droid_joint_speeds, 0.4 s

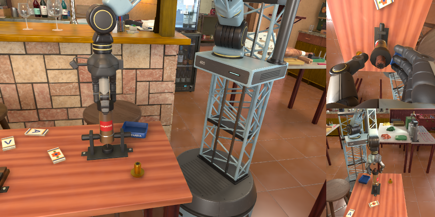R joints -24 40 -27 97 24 48 99, 757 53 217, 0 1 -100, -39 -92 -1, 69, tips 0 -47 176, 30 44 178, 0 45 178, -30 45 178. Torso joints 554. Camera 1057 771 570, -55 -71 -43, -80 59 6

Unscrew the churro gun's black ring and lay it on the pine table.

[-0.18, 0.08, -0.27, -0.01, 0.21, 0.07, 0.97, 0.55, 0.000, 0.000, 0.000, 0.000, 0.000, 0.000, 0.000, 0.000, 0.000, 0.000, 0.000, 0.000, 0.000]
